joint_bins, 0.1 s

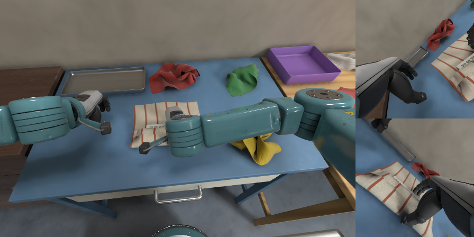R joints 76 20 -92 120 21 -98 96, 459 -21 803, 10 0 -100, 100 -1 10, 74, tips 15 3 124, 21 92 125, 4 92 125. L joints 86 54 -90 135 30 -82 85, 487 180 863, 14 0 -99, -99 1 -14, 52, tips 15 -14 124, 21 -80 125, 4 -80 125. Torso joints 219. Base. Head -6 54. Camera 178 -7 1262, 58 -6 -81, -10 -99 0

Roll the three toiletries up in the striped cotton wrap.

128 128 129 127 129 129 128 171 128 130 128 128 125 128 128 126 128 128 128 128 128 128 128 128 136 128 128 128 128 128 128 128 128 128 128 128 128 128 128 128
